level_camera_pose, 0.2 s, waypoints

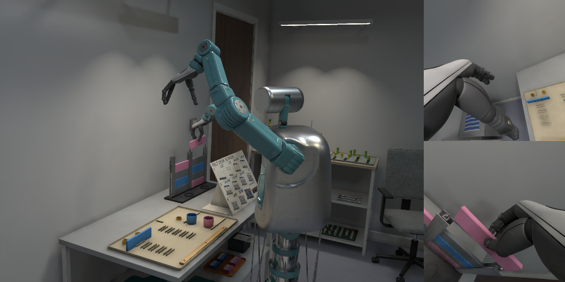R -73 432 2329, 5 100 8, -90 1 44, 3, tips 17 39 123, 21 58 124, 4 56 122. L -117 125 1475, 0 100 0, 100 0 -7, 96, tips 15 12 123, 21 -106 124, 4 -106 125. Base. Camera 750, 1 18 98, 100 -4 0
R482608832505600508410501544003t500500500i500500500m500500500 L471531619500600500600500493096t500500500i500500500m500500500 B500500500

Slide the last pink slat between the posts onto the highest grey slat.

R482608832505600508410501543000t501514495i499493497m501494497
